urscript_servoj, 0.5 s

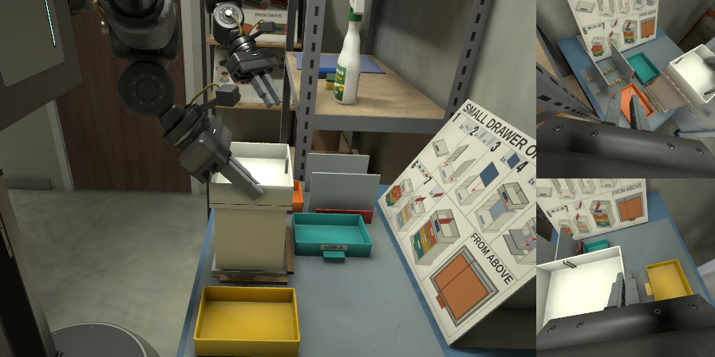R joints 111 22 -126 134 -73 -46 24, 533 -208 1040, 71 -1 -71, -2 -100 0, 2. L joints 111 40 -120 121 -28 -20 -62, 570 127 1083, 52 -51 -69, -70 -71 0, 16. Torso joints 791. Base. Camera 534 -731 1332, 3 89 -46, 100 -2 4
servoj([1.9409, 0.3771, -2.1942, 2.3427, -1.2793, -0.8092, 0.4190]) # right
rq_move(249) # right
servoj([1.9335, 0.6940, -2.1018, 2.1090, -0.4838, -0.3423, -1.0825]) # left
rq_move(218) # left
set_torso([0.791])
set_base([0.000, 0.000, 0.0000])

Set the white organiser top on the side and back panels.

rq_move(212) # right
set_base([0.000, 0.000, -0.0004])
